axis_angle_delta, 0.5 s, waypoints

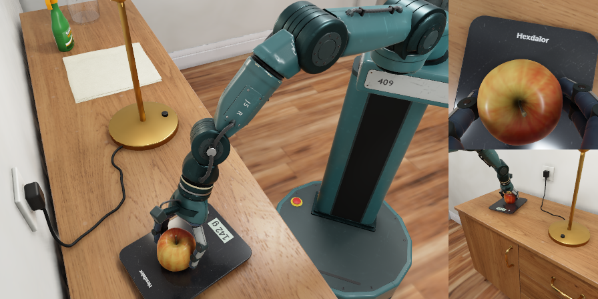R 603 -353 852, 43 -16 -89, -34 -94 0, 71, tips 0 -46 122, 10 40 123, -10 40 123. Camera 937 -134 1492, -67 -25 -70, -34 94 0

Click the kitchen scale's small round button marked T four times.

position: -0.7 0.1 1.1; gripper: 10.6; thumb: 0.0 -1.6 0.1; index: 0.0 2.1 0.1; middle: 0.0 2.1 0.1
